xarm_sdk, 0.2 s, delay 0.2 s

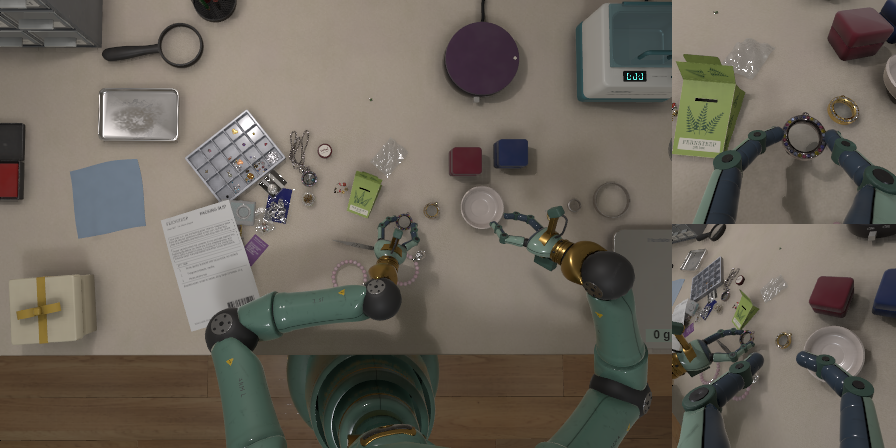R 436 -178 136, 47 59 -65, 44 -80 -41, 21, tips 0 -19 96, 0 13 95. L 439 -20 39, 74 -24 -63, -31 -95 -1, 26, tips 0 32 96, 0 -5 97. Camera 399 98 924, 4 -1 -100, 0 -100 1
right.set_servo_cartesian([435.5, -178.3, 136.2, -147.6, -39.4, 6.7])
right.set_gripper_position(213)
right.move_thumb(0.0, -18.7, 95.7)
right.move_index(0.0, 13.1, 95.4)
left.set_servo_cartesian([438.6, -20.0, 38.6, -179.4, -51.0, -18.7])
left.set_gripper_position(268)
left.move_thumb(0.0, 32.2, 96.2)
left.move_index(0.0, -4.9, 96.8)

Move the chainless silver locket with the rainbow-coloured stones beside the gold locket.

right.set_servo_cartesian([447.9, -192.7, 108.3, -155.2, -31.2, -3.5])
right.set_gripper_position(317)
right.move_thumb(0.0, -21.3, 96.4)
right.move_index(0.0, 21.1, 96.9)
left.set_servo_cartesian([439.2, -20.0, 7.5, -180.0, -51.1, -19.6])
left.set_gripper_position(113)
left.move_thumb(0.0, 27.5, 96.2)
left.move_index(0.0, 2.9, 93.5)
